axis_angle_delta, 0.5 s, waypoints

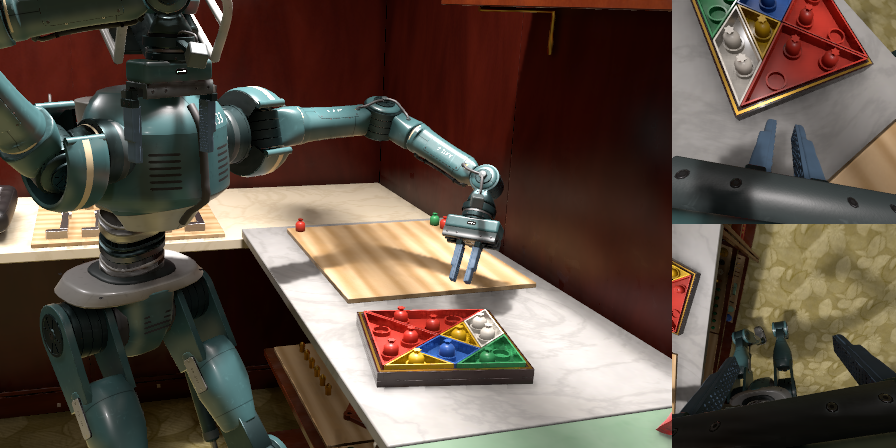R 355 -217 399, 0 0 -100, 0 -100 0, 110. L 441 416 79, 13 -58 -81, -98 -22 -1, 19. Base. Camera 1242 -884 600, -63 73 -27, 75 66 3

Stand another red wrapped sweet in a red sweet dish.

right position: 0.0 0.0 0.0; rotation: -0.63 -0.78 0.00 0.1
left position: -11.2 6.6 -0.1; rotation: 0.02 0.03 1.00 46.4
base: 0.0 0.0 0.0
